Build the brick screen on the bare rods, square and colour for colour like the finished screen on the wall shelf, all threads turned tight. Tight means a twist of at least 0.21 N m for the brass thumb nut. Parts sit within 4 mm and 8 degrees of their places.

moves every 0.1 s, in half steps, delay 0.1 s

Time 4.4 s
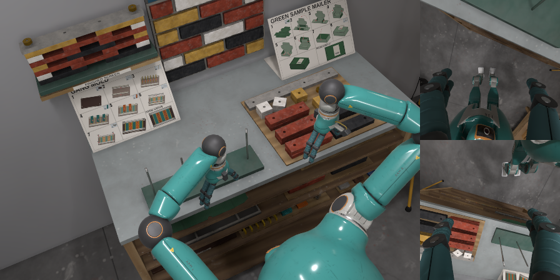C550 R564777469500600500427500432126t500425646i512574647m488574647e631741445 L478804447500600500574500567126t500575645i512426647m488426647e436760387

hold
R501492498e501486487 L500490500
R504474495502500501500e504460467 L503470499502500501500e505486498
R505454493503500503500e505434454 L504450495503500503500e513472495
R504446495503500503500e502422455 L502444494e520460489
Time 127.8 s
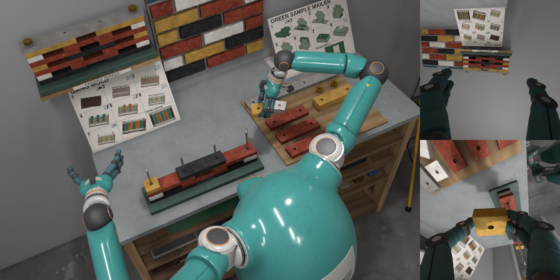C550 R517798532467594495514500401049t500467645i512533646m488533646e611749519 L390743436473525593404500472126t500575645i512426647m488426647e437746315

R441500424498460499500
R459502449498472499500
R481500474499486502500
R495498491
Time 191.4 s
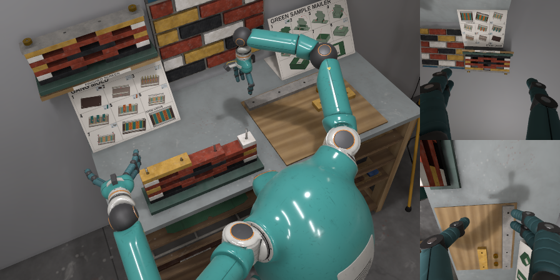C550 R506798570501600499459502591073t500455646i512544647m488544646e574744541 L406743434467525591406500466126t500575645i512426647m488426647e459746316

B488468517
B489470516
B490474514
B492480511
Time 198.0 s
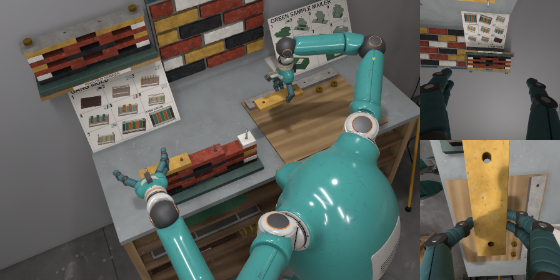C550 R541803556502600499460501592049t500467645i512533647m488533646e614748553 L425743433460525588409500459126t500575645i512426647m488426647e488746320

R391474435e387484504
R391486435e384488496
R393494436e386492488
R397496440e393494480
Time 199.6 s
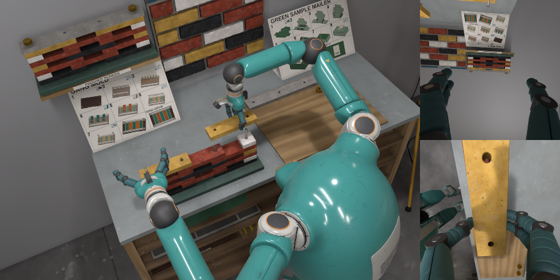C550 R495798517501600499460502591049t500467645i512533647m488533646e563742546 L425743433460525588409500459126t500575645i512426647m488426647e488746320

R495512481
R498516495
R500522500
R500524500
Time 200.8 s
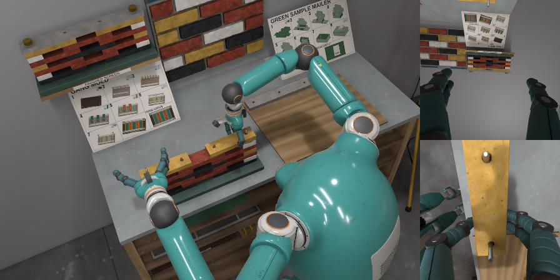C550 R493814511501600499459502591049t500467645i512533646m488533646e559748546 L425743433460525588409500459126t500575645i512426647m488426647e488747320

hold
R500502500t500518496i500485497m500485497
Rt500501500i500499500m500499500
Rt500499500i500501500m500501500
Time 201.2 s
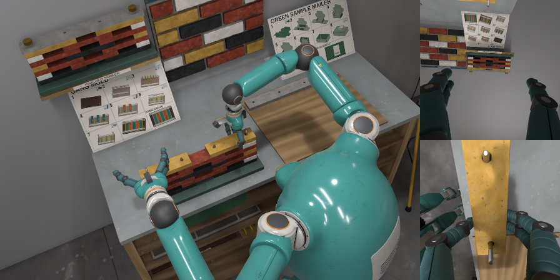C550 R493814511501600499459502591050t500466645i512533647m488533646e559748546 L425743433460525588409500459126t500575645i512426647m488426647e488747320

R500496500t500498500i500503500m500503500
R500474500t500497500i500504500m500504500
R503448503t500493500i500508500m500508500
R513426521t500490500i500509500m500509500
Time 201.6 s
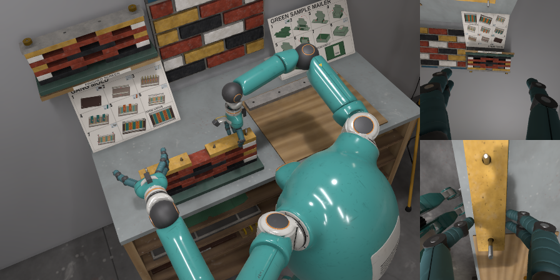C550 R493811511501600499459502591057t500463645i512537647m488537646e559747546 L425743433460525588409500459126t500575645i512426647m488426647e488747320

R527422542t500493500
R545448572i500503500e566480520
R561482596m500501500e583498529
R567500607e589508530
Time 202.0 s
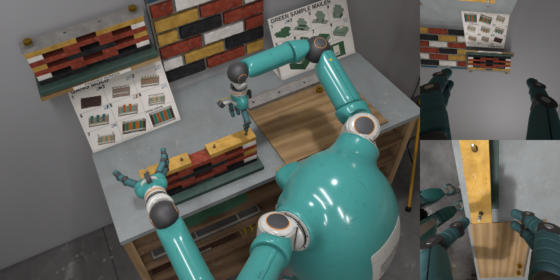C550 R501798523501600499459502591072t500455645i512544647m488544646e568742548 L425743433460525588409500459126t500575645i512426647m488426647e488747320

R569502608
R568506605
R566514605
R565524607
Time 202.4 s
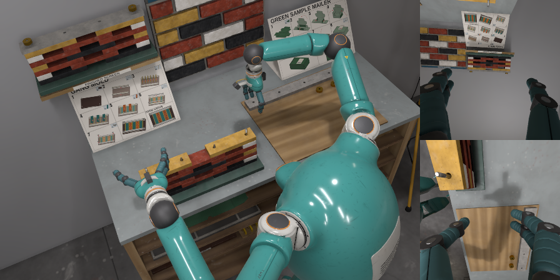C550 R515799546501600498459502591073t500455645i512544647m488544646e587745554 L425743433460525588409500459126t500575645i512426647m488426647e488746320

R564534604
R562546599e555518504
R561554596
R559556595
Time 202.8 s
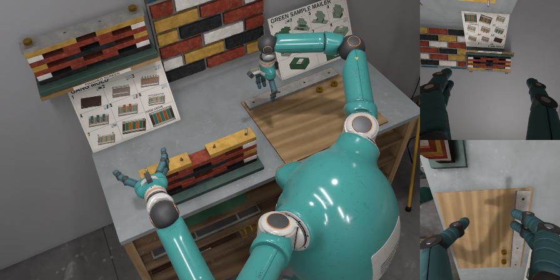C550 R529807568501600498459502591073t500455645i512544647m488544646e601750556 L425743433460525588409500459126t500575645i512426647m488426647e488746320

R561558596
R561558596
R559556595
R559556595
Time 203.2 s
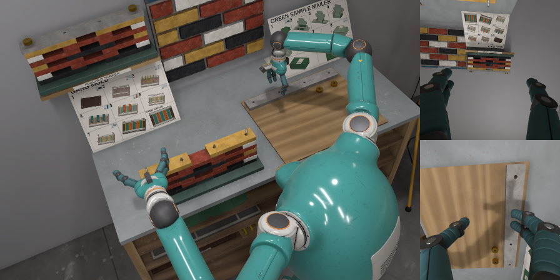C550 R542820588501600498459502591073t500455645i512544647m488544646e608755556 L425743433460525588409500459126t500575645i512426647m488426647e488746320

R559556595e498522506
R558556593e489524506
R552552586e482530507
R543540567
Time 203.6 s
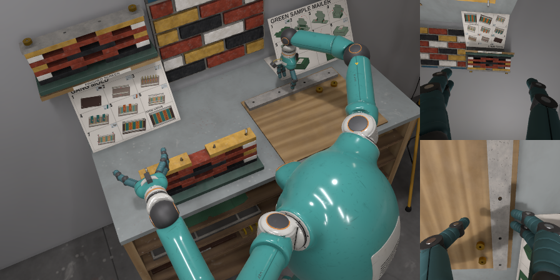C550 R554832609501600498460502591073t500455645i512544647m488544646e607761558 L425743433460525588409500459126t500575645i512426647m488426647e488746320

R530528546
R514512523
R503504508
hold
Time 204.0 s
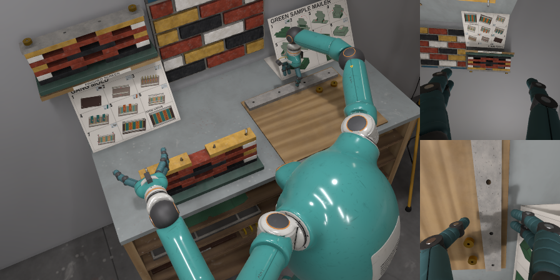C550 R560837617500600498460502591073t500455645i512544647m488544646e604766559 L425743433460525588409500459126t500575645i512426647m488426647e488746320

hold
R502522501t500504500i500496500m500496500
R504542502t500505500i500495500m500495500
R504556502t500505500i500495500m500495500
R501556503t500505500i500495500m500495500
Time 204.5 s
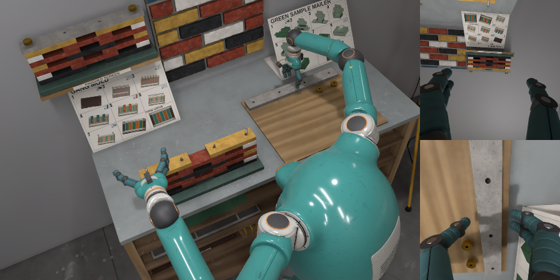C550 R560842617501600498460502591067t500457645i512542647m488542646e603768559 L425743433460525588409500459126t500575645i512426647m488426647e488746320

R500546500t500505500i500495500m500495500
R500532500t500505500i500495500m500495500
R498516499t500505500i500495500m500495500
Rt500500501i500495500m500495500
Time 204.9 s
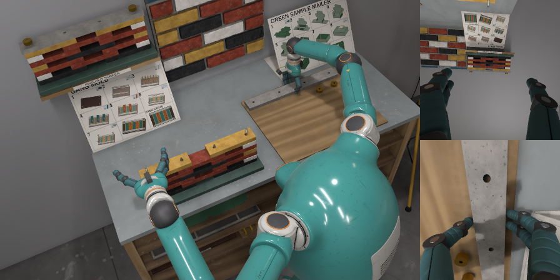C550 R561852617501600498460502592057t500463645i512536647m488536647e602773560 L425743433460525588409500459126t500575645i512426647m488426647e488746320

R500500500t500499500i500495500m500495500
Rt500507499i500495499
Rt500522494i500486497m500486497
R501494498t500535488i500477493m500477493
R500472500t500537486i500473492m500473492
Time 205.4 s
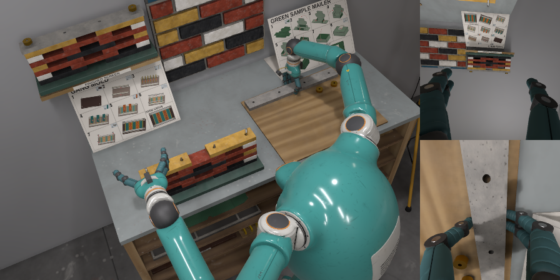C550 R561852617500600498460502592051t500465645i512533647m488533647e602773560 L425743433460525588409500459126t500575645i512426647m488426647e488746320

R495444496i500471491m500472491
R471418472t500536486e513450495
R448408445e511446494
R427422423e502456494
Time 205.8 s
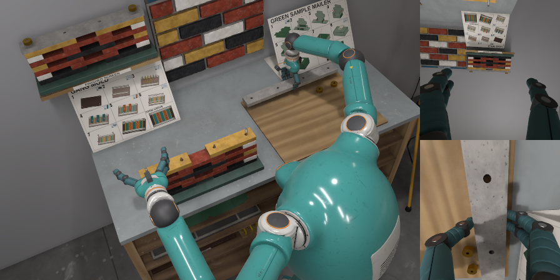C550 R557841613500600498460502591049t500466645i512533647m488533646e604768559 L425743434460525588409499459126t500575645i512426647m488426647e488747320

R417440414e493468495
R414450411e482474497
R414452411e470476498
R413450408e464478498
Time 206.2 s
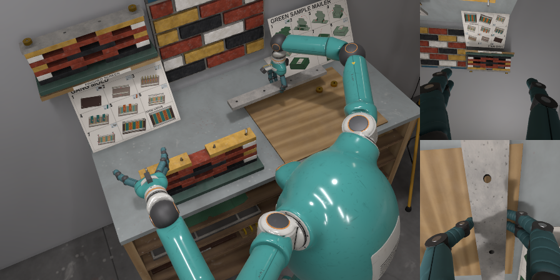C550 R540829596501600499460501591049t500466645i512533647m488533646e603760558 L425743433460525588409500459126t500575645i512426647m488426647e488746320

R413448408e455478498
R415450409e447480497
R413452408e440480494
R413446410e435476489
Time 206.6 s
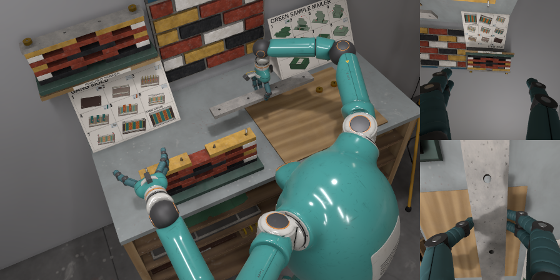C550 R521819576501600499460502591049t500466645i512533647m488533646e594756558 L425743433460525588409500459126t500575645i512426647m488426647e488747320

R415450409e428478486
R415452409e424478480
R415448409e420476474
R414448411e417476466
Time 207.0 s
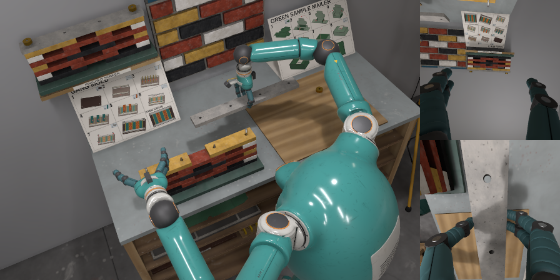C550 R502809557501600499459502591049t500466645i512533647m488533646e579751555 L425743433460525588409499459126t500575645i512426647m488426647e488747320

R414454411e413480460
R413456408e411480453
R414466406e410484446
R413474408e413490439
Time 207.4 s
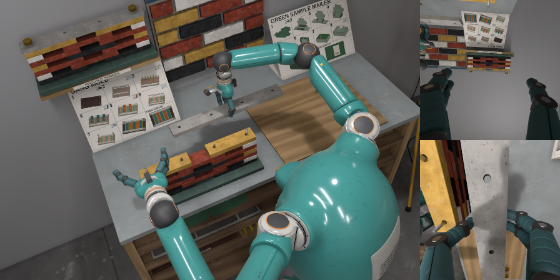C550 R484801537502600498459502591049t500466645i512533647m488533646e560747546 L425743433460525588409500459126t500575645i512426647m488426647e488746320

R417480414e416494433
R434490430e434498441
R455496452502502501500e455502457
R479494478e481500479
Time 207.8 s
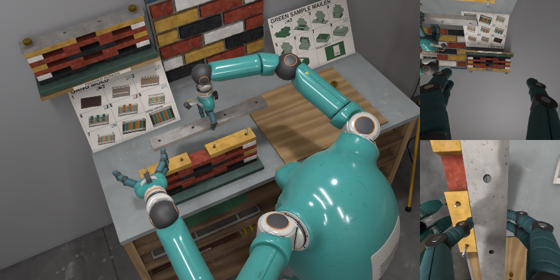C550 R468799520502600498459502591049t500466645i512533647m488533646e542746533 L425743433460525588409500459126t500575645i512426647m488426647e488746320

Re495498496
hold
hold
hold
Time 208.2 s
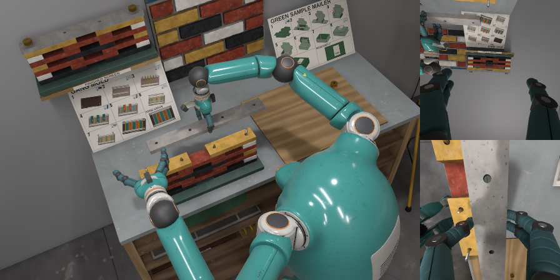C550 R466799519502600499460502592049t500466645i512533647m488533646e539746530 L425743433460525588409500459126t500575645i512426647m488426647e488747320

hold
R491494475
R482496451
R474494430
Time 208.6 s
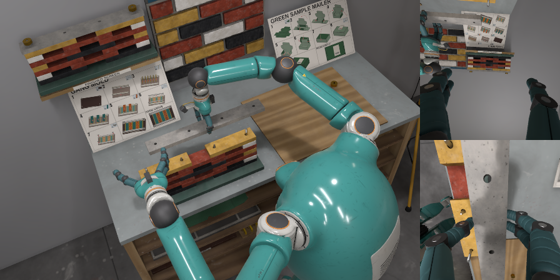C550 R465799516502600499460502592049t500466645i512533647m488533646e538746529 L425743433460525588409500459126t500575645i512426647m488426647e488747320

R470494424e469496452
R472494423e468494449
R477496433501500503500e472496455
R484504456e482502471
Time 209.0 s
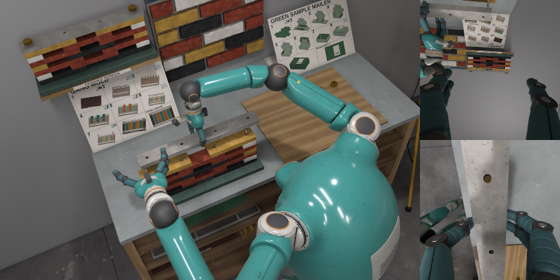C550 R459799500502600499460502592049t500466645i512533647m488533646e531746520 L425743433460525588409500459126t500575645i512426647m488426647e488746320

R492504479e491502485
R499510493e496506498
R501514498e498506504
R502516501e499506506
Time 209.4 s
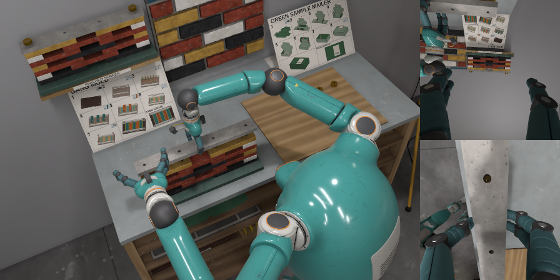C550 R457802495501600499460501592049t500466645i512533647m488533646e529747516 L425743433460525588409500459126t500575645i512426647m488426647e488746320

R502518501e499508506
R502522501e499510506
R500520500e498510504
R501516498e498508504
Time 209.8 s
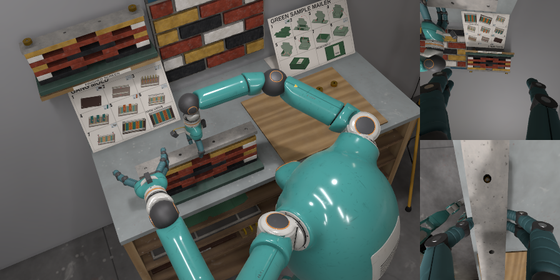C550 R457807496501600499460501592049t500466645i512533647m488533646e528749517 L425743433460525588409500459126t500575645i512426647m488426647e488746320

R503512499e498506504
R502506501e499502502
Re501498498
hold
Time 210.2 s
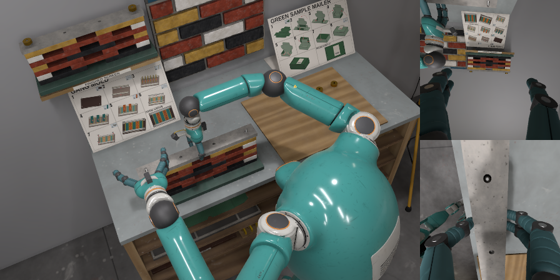C550 R457810495501600499460501592049t500466645i512533647m488533646e528751518 L425743433460525588409500459126t500575645i512426647m488426647e488746320

hold
R500502500t500527491i500478494m500478494
Rt500510498i500492499m500492499
Rt500499500i500501500m500501500
R500498500t500498500i500502500m500502500
R500476500t500497500i500503500m500503500
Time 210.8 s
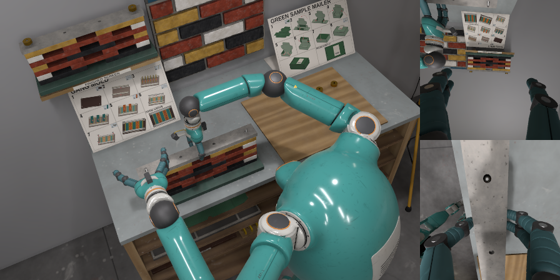C550 R457810496501600499460501592052t500465645i512534647m488534647e528751518 L425743433460525588409500459126t500575645i512426647m488426647e488746320

R507450503500498500500t500497500i500504500m500504500
R535440526500488500500t500496500i500504500m500504500
R567452553500474500500e558466567
R589474576501464498500e582474588
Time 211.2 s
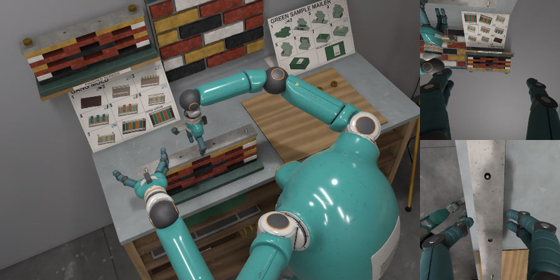C550 R460802498501600499457501590059t500461645i512538647m488538647e531747520 L425743433460525588409500459126t500575645i512426647m488426647e488746320

R600490582501458498500e593488592
R601498583499454497500e600500587
R601498583498454499500e604506577
R603498584500454500500e607508566
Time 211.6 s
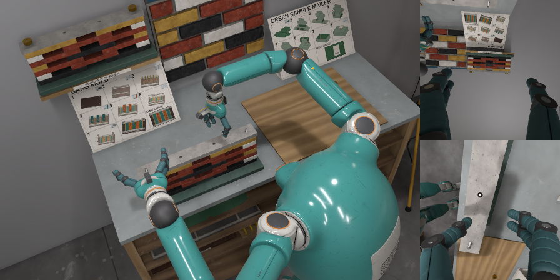C550 R480799515500600499432501573062t500459645i512539647m488539647e550744539 L425743433460525588409500459126t500575645i512426647m488426647e488747320

R603500584501456498500e607510555
R601500585501456498500e608508542
R601502585499456497500
R601502583501454498500
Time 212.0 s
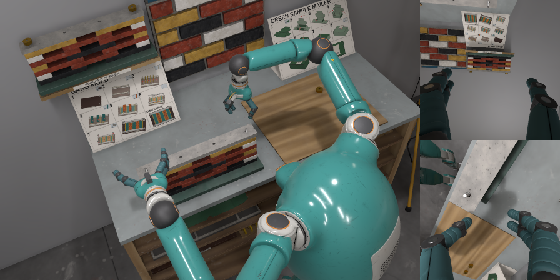C550 R502799533500600499412500547062t500459645i512539647m488539647e574746552 L425743433460525588409500459126t500575645i512426647m488426647e488747320

R601512583501454498500
R600518582501454498500
R600526582501456498500
R599534580501456498500e597510492
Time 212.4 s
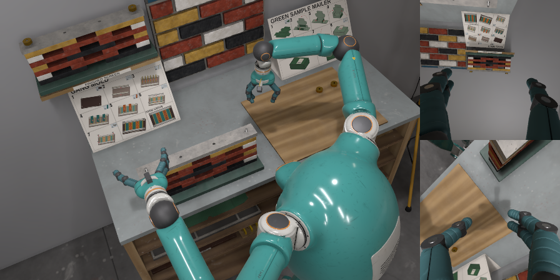C550 R524800551500600499401500515062t500459645i512539647m488539647e598750556 L425743433460525588409500459126t500575645i512426647m488426647e488746320

R597538579500454500500
R596542581500454500500
R596544581501454498500
R596542581501454498500
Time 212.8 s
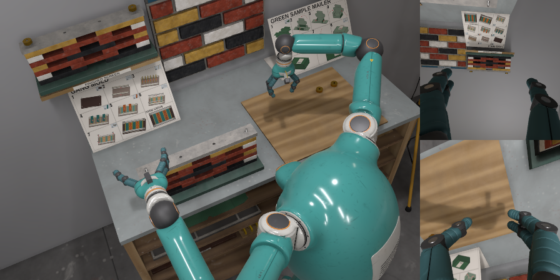C550 R545808568500600499402500482062t500459645i512539647m488539647e618753553 L425743433460525588409500459126t500575645i512426647m488426647e488746320

R597542579500454500500
R597542579502454501500
R595542578503454499500
R594542580501454498500
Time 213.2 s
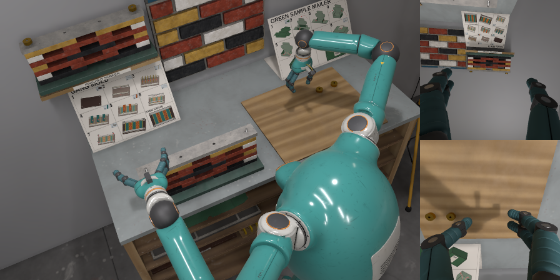C550 R566818585500600498413499450062t500459645i512539647m488539647e631754549 L425743433460525588409500459126t500575645i512426647m488426647e488746320

R596542581501454498500
R597542579502454501500
R595542578502454501500
R593542577503454499500
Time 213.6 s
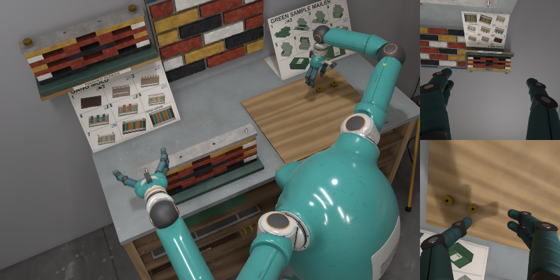C550 R587827602500600498434499425062t500459645i512539647m488539647e635756547 L425743433460525588409500459126t500575645i512426647m488426647e488746320

R586540572503458499500e481520514
R569530558501466498500e478518515
R548518540503476499500e480518515
R524510519502486501500e492510508
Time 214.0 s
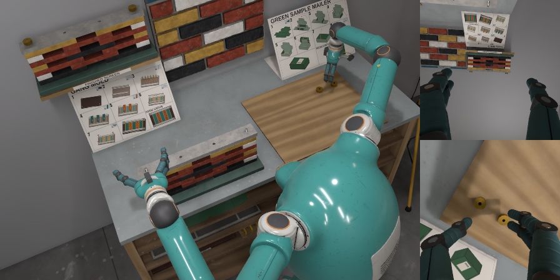C550 R605835617500600498459498409062t500459645i512539647m488539647e631760550 L425743433460525588409500459126t500575645i512426647m488426647e488746320

R508500506502496501500
hold
hold
hold
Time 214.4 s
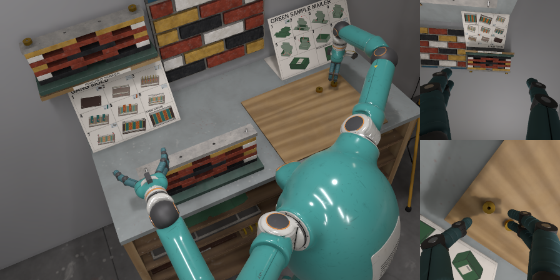C550 R608836620500600499464499407062t500459645i512539647m488539647e630761551 L425743433460525588409500459126t500575645i512426647m488426647e488746320

hold
R500500500t500508500i500492500m500492500
Rt500512500i500488500m500488500
Rt500512500
Rt500508499i500494499m500494499
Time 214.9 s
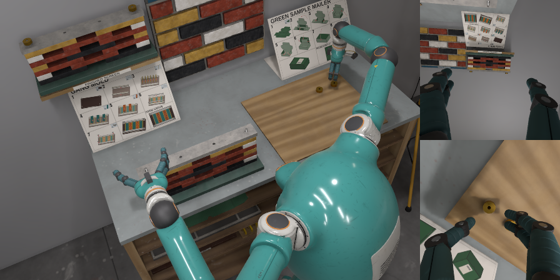C550 R608836620500600499464499407047t500467645i512531647m488531647e630761551 L425743433460525588409500459126t500575645i512426647m488426647e488746320

Rt500502500i500497500m500497500
R500504500t500508499i500493499m500493499
R506522502t500518494i500485496m500485496
R511540505t500504499i500497499m500497499
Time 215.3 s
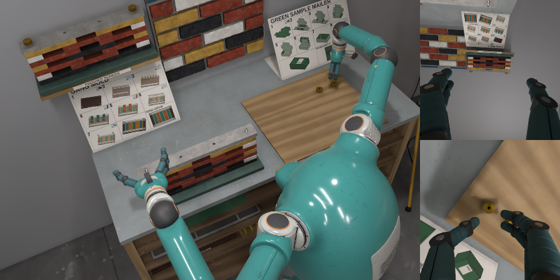C550 R608837620500600499464499407032t500475644i512525646m488525646e630762551 L425743433460525588409500459126t500575645i512426647m488426647e488746320

R508552506t500494502i500505501m500505501
R504554502
R500546500
R500534500
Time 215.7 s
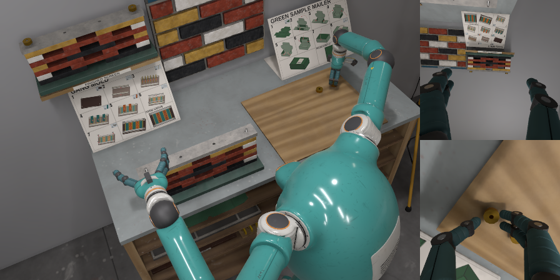C550 R610848620500600499464499407034t500474645i512525646m488525646e629766552 L425743433460525588409500459126t500575645i512426647m488426647e488746320

R500518500
hold
hold
R500500500
Rt500504500i500496500m500496500
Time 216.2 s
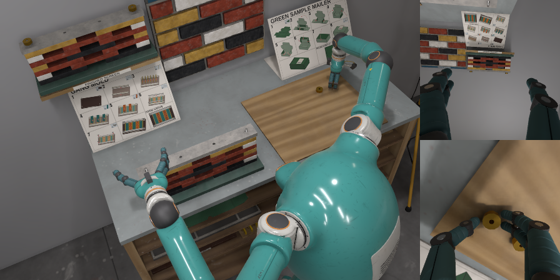C550 R610851620500600499464499407036t500473646i512527646m488527646e628768553 L425743433460525588409500459126t500575645i512426647m488426647e488746320

Rt500505500
Rt500505500i500495500m500496500
Rt500505500i500495500m500496500
Rt500505500i500495500m500496500
Rt500502500i500501500m500496500
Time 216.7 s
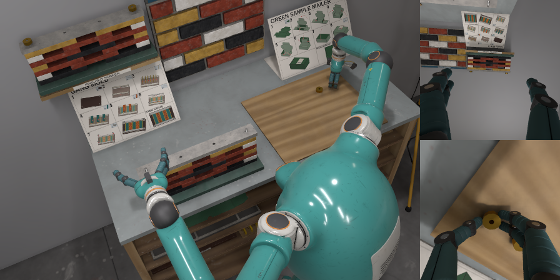C550 R610851620500600499464499407026t500479646i512522647m488522646e628768553 L425743433460525588409500459126t500575645i512426647m488426647e488746320

Ri500499500m500500501
Rt500514495i500489497m500491497
Rt500526487i500479492m500481492
Rt500533481i500472488m500474488
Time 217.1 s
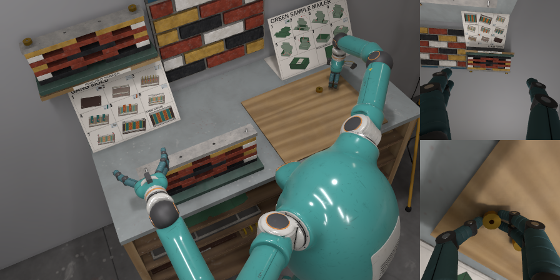C550 R610851620500600499464499407023t500481645i512521647m488521647e628768553 L425743433460525588409500459126t500575645i512426647m488426647e488746320

R500496500t500532482
R498472499i500472488m500475489
R493444495500498500500t500526487i500475490m500479492
R471428472500486500500t500521491i500479492m500482494
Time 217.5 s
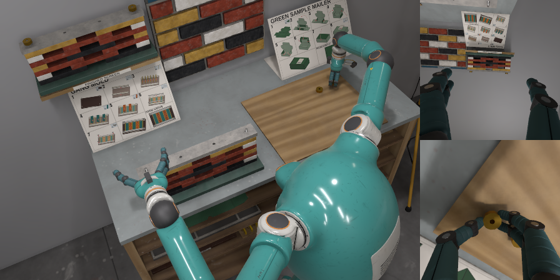C550 R609848620500600499464499407021t500483644i512521647m488519646e628767553 L425743433460525588409500459126t500575645i512426647m488426647e488746320

R442426447500472500500t500523489i500478491m500481493
R422434429500460500500t500526487i500475490m500478492
R412448421498454499500t500530484i500473488m500476490
R408454416498452499500t500531483i500472487m500475489
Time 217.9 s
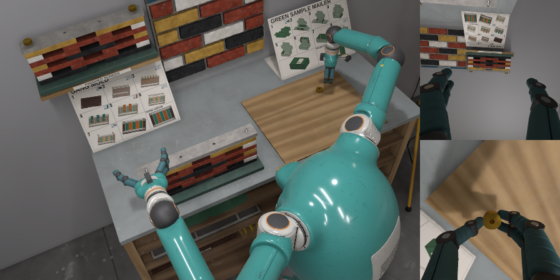C550 R596833608500600499487499401021t500482645i512521647m488519646e635758548 L425743433460525588409500459126t500575645i512426647m488426647e488746320

R406456416500452500500
R408454415499452502500
R406454414497450501500
R406456416498450499500e473494512
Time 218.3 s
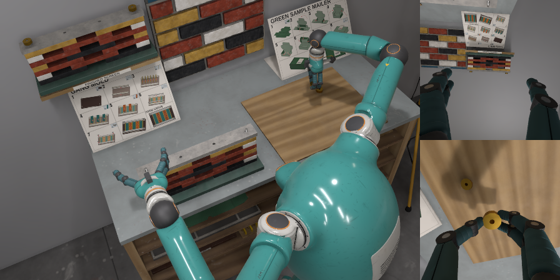C550 R577823590501600500523499403020t500482644i512521646m488519646e636755546 L425743433460525588409500459126t500575645i512426647m488426647e488746320

R408456416498452499500e464492517
R408454416497452501500
R406454416499452502500
R408458416500452500500
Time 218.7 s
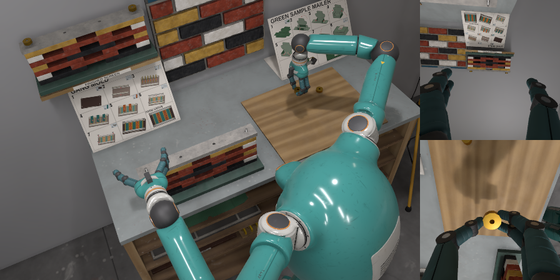C550 R557813572501600499556499417020t500482644i512521646m488519646e629753549 L425743433460525588409500459126t500575645i512426647m488426647e488746320

R408456416500452500500
R406456416498452499500e412492523
R408458415498452499500e405490518
R406464414500452500500e397490512
